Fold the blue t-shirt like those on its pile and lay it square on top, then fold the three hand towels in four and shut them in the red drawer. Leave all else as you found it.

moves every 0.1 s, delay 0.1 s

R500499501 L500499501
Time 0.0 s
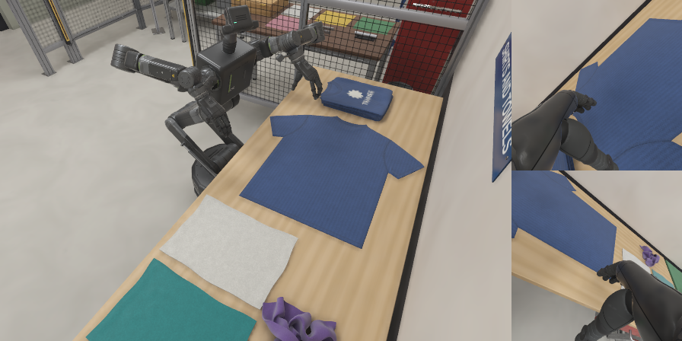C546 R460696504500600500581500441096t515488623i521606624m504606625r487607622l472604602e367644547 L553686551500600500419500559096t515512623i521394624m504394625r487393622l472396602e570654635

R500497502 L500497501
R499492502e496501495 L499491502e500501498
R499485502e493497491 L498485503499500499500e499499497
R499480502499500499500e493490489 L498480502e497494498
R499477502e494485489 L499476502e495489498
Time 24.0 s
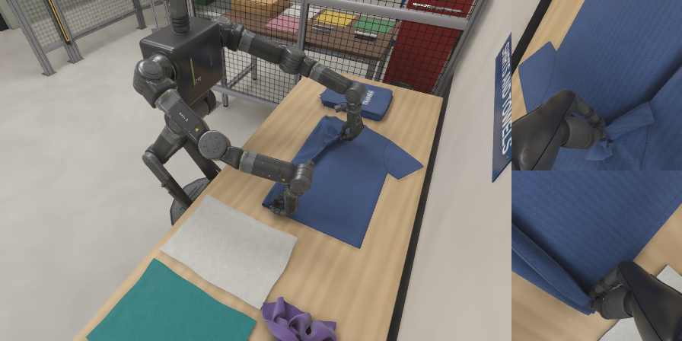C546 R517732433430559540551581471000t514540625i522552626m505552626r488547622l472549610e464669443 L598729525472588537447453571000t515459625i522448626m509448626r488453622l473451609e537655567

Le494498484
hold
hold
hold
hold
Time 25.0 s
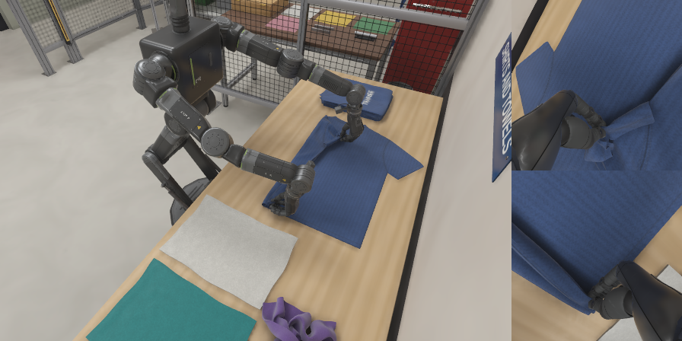C546 R517732433429558540550582472000t514541625i522552626m505552626r488547622l472549610e466667445 L599729525472588538448453571000t515459625i522448626m509448626r488453622l473451609e533654557

R502497500496499492500t506537479i497481490m500491495r499504500l499503500 L502499499496498496500t505464480i497521490m496511494r499496500l499496501e513502540
R502496499494500490500t502511494i499500498m499506499r500511500l498514501 L501500500494497495500t501490494i499502498m496496498r499485501l497486501
R503496499493500489500t501484500i499517501m499516500r498525500l498522501 L500499499492497494500t500516499i499482499m497481500r499476501l498478501
R504497498493500488500t500476500i499520500m499520500r500520500l501522500 L501498498492497494500t500523500i499480500m500482500r499476501l500480500
R505497499494500487500t501472500i499522498m499518500r501512499 L503499497492498494500t500527501i499478498m500482500r501486499l502485499
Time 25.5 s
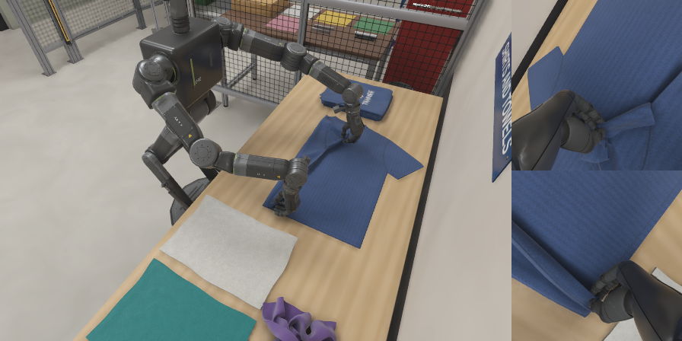C546 R519731432439572533563569465010t515537624i521561626m504562625r486563622l470566611e457673438 L600730524479594528442465573010t515464623i521439626m504437625r486435623l470434611e539655574

R505497498493500487500t500486500i500511499m500510500r501508500l502508499 L503500496492498494500t500514500i500489499r501494499
R505498498493500487500t500497500m500503500l501504499 L503501497493497494500t500504500i500497499r501498499l501495499
R505498498493500487500i500499500r500505500 L504501497493497494500t500499500m500499500
R504499499493500487500i500499500 L504500497493498494500
R504499499494500487500t500501500 L503500497494498494500
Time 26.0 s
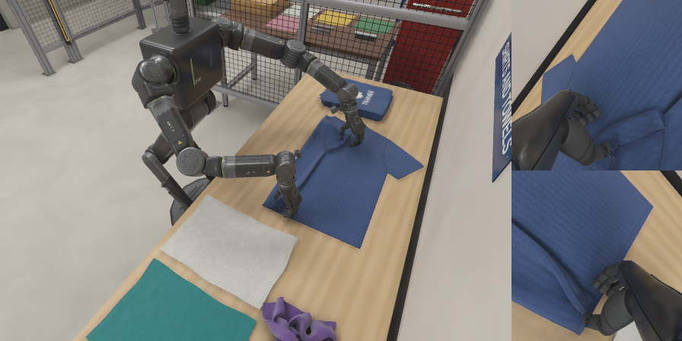C546 R523731431458588523577547457043t515518624i521575625m504575625r487575622l473578609e446679434 L603731521488598515435481574043t515482624i521424625m504424625r487424622l472423609e539656583

R504499499494500488500 L502500497494498495500
R504499498494500489500 L502500497494498495500
R503499499495500491500 L503499498495498496500
R502499499497500494500 L501499498497499497500
hold
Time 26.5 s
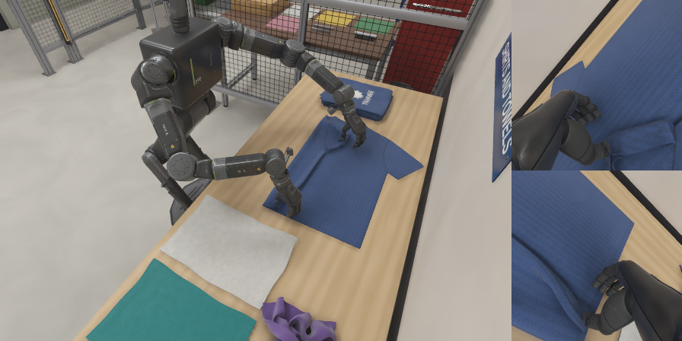C546 R526731430477596513584527454042t515518624i521575625m504575625r487576622l473578609e438683432 L605731519496600504432494573042t515482624i521424625m504425625r487424622l472422609e539658588

hold
L499499501
hold
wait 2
L498498501
hold
